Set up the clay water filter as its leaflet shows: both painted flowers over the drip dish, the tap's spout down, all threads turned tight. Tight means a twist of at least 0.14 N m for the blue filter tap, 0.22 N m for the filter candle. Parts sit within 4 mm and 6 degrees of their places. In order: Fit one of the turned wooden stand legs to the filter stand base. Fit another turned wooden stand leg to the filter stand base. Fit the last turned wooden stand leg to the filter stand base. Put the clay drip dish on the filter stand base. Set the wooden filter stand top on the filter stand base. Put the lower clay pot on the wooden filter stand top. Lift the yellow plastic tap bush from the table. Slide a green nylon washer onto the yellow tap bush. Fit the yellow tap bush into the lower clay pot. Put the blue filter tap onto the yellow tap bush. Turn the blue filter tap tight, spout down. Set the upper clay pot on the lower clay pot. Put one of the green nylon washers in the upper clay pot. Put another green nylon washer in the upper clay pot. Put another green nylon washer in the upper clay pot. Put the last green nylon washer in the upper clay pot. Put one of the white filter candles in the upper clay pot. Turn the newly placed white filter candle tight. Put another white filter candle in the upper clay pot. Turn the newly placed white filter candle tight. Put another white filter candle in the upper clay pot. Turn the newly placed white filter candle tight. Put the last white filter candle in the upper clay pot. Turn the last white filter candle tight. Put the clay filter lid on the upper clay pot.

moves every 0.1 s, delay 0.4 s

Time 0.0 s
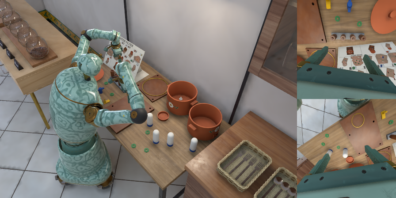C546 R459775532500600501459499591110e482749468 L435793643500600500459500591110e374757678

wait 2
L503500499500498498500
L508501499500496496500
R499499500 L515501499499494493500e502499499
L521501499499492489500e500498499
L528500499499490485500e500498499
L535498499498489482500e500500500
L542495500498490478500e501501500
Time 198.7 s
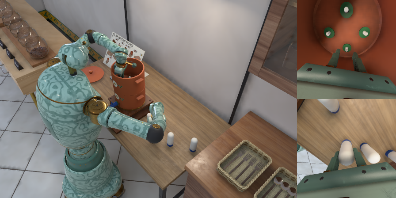C546 R510821504502600500597498525041e503740436 L447775575489599504469500405039e398719620

R510451535499481498500 L491448510
R507450535499481499500 L485445518
R503449536499481500500 L478447525
R500449536499480500500 L474450529
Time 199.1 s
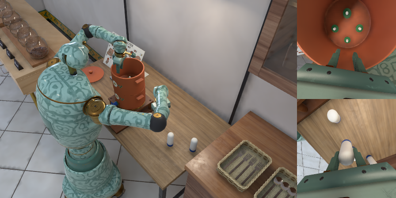C546 R516799517503600498588498548041e506729449 L447755575489599504469500405039e395706616

R497449535499480499500 L474454530
R494450534499480499500 L476459528
R490450533500479500500 L480467523
R485450534500478501500 L484474519
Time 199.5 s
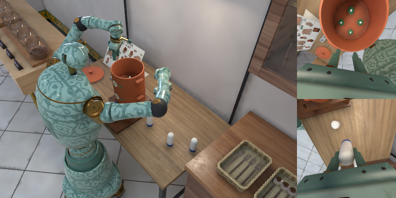C546 R518778532504600498570498571041e506718463 L440732583489599504469500405039e382692614

R481452532500478501500 L491486511
R477453531500478501500
R472454529500477501500
R468456528500476501500 L499500499500500500500
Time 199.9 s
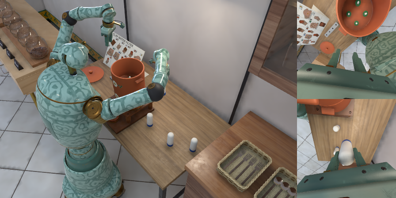C546 R514757547505600498546499589041e501705478 L431716594489599503469500405039e370684612

R462459527501475501500
R458463525501474501500 L499500500
R452470522500473502500
R450480519500474502500
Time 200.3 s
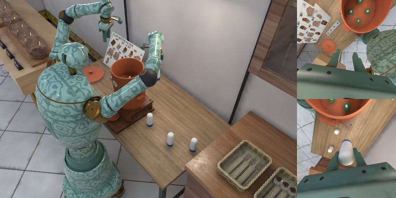C546 R503737560504600499514500599041e490695491 L430714596489599504469500405039e369683611

R457502514500478502500
R467523509500484502500
R484539504500492501500
R495546500
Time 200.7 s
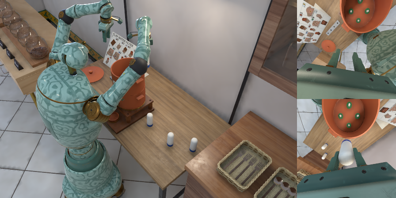C546 R484723570501600500475500597041e479688500 L429714596489599504469500405039e369683611

R500549499
R500546499
R500540499
R500531499
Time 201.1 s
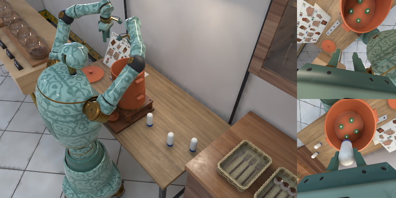C546 R473734573500600500456500590041e484694502 L429714596489599504469500405039e369683611

R499518499
hold
hold
hold
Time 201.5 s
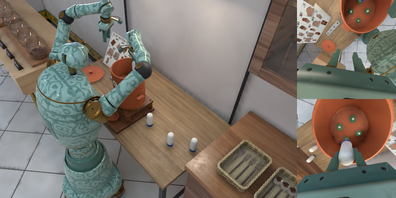C546 R473753573500600500457500590041e490703502 L429714596489599504469500405039e369683611

hold
hold
R500502500500491500500
R500504500500482500500
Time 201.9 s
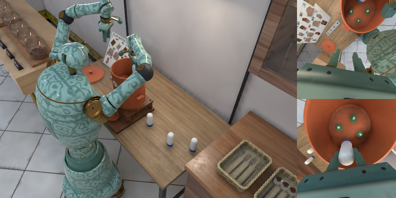C546 R473756573500600500457500590041e491704502 L429714596489599504469500405039e369683611

R500506499500478500500
R500506499500478500500
R500507500500479500500
R500509500500480500500
R500512500500487500500
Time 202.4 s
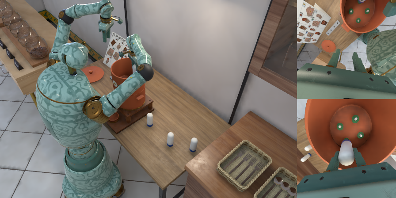C546 R473757573500600500442500582041e491704502 L429714596489599504469500405039e369683611

R500514499500495500500
R499514499
R499511499
R500506500500500500500
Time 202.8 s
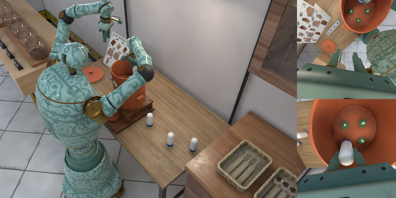C546 R473761573500600500421500561041e492706503 L429714596489599504469500405039e369683611

hold
hold
hold
R500501500500523500500
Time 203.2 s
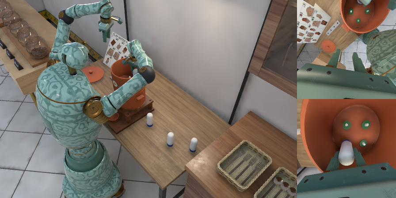C546 R473766573500600501420500560041e493709503 L429714596489599504469500405039e369683611

R500501500500546500500
R500501500500556500500
R500501500500557500500
R500501500500557500500
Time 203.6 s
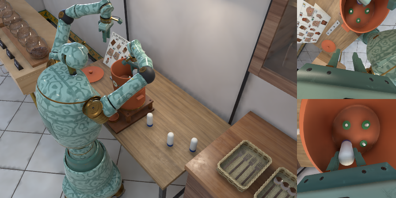C546 R473766573500600500427500569041e493709503 L429714596489599504469500405039e369683611

R499501500500557500500
R499501500500558500500
R499501500500557500500
R499501500500558500500
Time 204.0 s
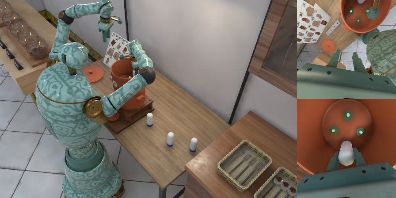C546 R473766573500600500500500600041e494710503 L429714596489599504469500405039e369683611

R500501500500557500500
R500501500500557500500
R499501500500558500500e503509502
R499501500500558500500
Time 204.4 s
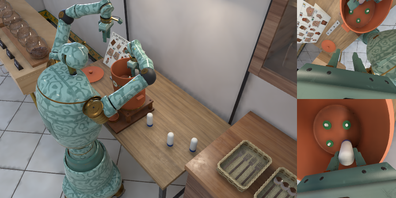C546 R473766573500600501574500567041e494712503 L429714596489599504469500405039e369683611

R500501500500558500500
R499501500500557500500
R499501500500557500500
R500501500500558500500
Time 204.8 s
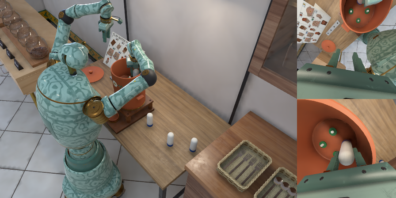C546 R473766573500600501600501491041e495715503 L429714596489599504469500405039e369684611

R500501500500558500500
R499501500500558500500
R499501500500558500500
R499501500500558500500e502512503
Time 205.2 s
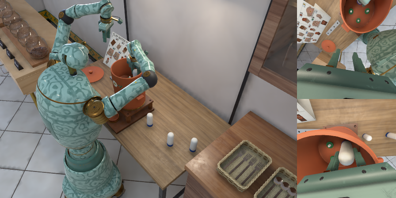C546 R473767573500600501561501421041e496717504 L429714596489599504469500405039e369683611

R499501500500557500500
R499501500500557500500
R499501500500557500500
R499501500500558500500
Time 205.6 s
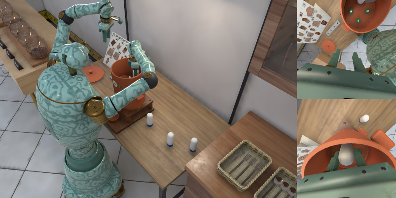C546 R473767573500600501482501402041e497720504 L429714596489599504469500405039e369683611

R499501500500557500500
R499501500501557500500
R499500500501554500500
R499500500501534500500
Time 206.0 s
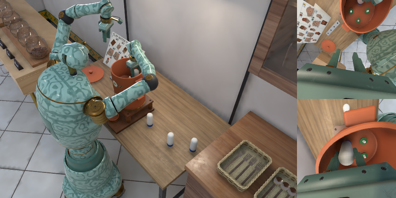C546 R473767573500600500415500447041e497724505 L429714596489599504469500405039e369683611

R499500500500514500500
hold
hold
R499501500500500500510
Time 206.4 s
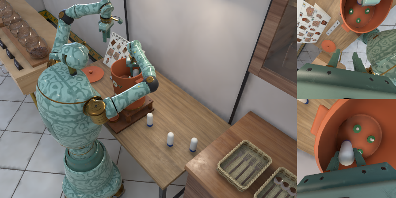C546 R473767573500600500401500514041e497728506 L429714596489599504469500405039e369683611

R499501500500500500509
hold
hold
R500499500501496500500
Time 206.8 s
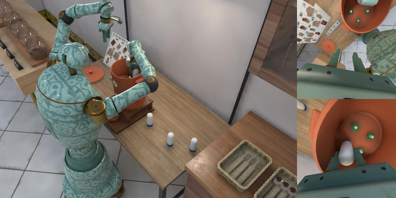C546 R473767573500600500401500517043e497728506 L429714596489599504469500405039e369683611

R500499499501477500500
R500499499500456500500
R500499499499446500500
R500499500500444500500
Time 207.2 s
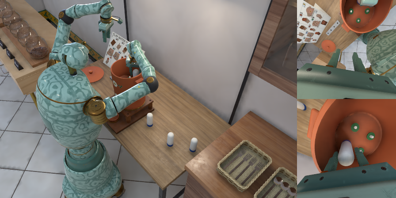C546 R473767573500600501401500515050e497728506 L429714596489599504469500405039e369683611

R500500500500443500500
R500500499500443500500
R499499499500444500500
R499499500500443500500
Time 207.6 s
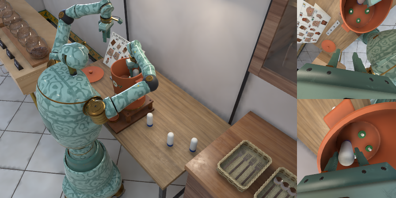C546 R473767573500600501416500446050e497724505 L429714596489599504469500405039e369683611

R500499500500444500500
R500499500500444500500e499495499
R500499499500444500500
R500500499500444500500
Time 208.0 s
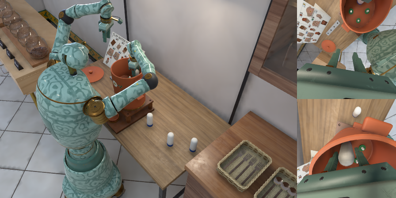C546 R473767573500600500484500401050e496720504 L429714596489599504469500405039e369683611

R500499499501443500500
R499499499500443500500
R500499500500443500500
R500500500500444500500
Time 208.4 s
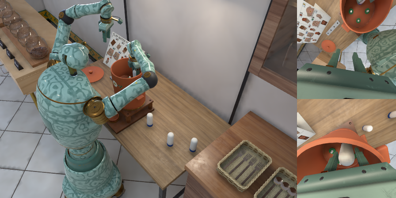C546 R473767573500600500561500421050e496717504 L429714596489599504469500405039e369684611

R500500500500444500500
R500499499500444500500
R499499499500444500500
R499499500500444500500
